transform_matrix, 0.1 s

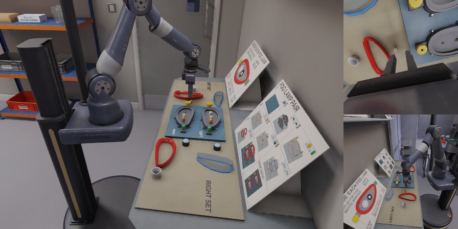R 478 149 79, 0 0 -100, -20 -98 0, 28. Base. Camera 307 -953 625, 6 85 -52, 100 -7 -1
matrix: 0.979 -0.204 0.001 0.478 -0.204 -0.979 -0.004 0.149 0.002 0.004 -1.000 0.079; gripper: 0.028
base: 0.000 0.000 0.000

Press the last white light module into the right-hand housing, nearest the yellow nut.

matrix: 0.979 -0.204 0.004 0.485 -0.204 -0.979 0.003 0.167 0.003 -0.004 -1.000 0.062
